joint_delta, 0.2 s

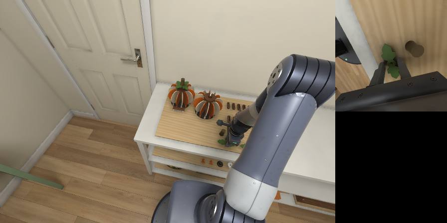R joints 12 48 104 0 27 78, 436 -78 853, 1 0 -100, 100 0 1, 33. Torso joints 570. Base. Camera 15 170 1588, 60 14 -79, 22 -97 0

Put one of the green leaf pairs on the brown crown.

R500508499500494500485 B500500500
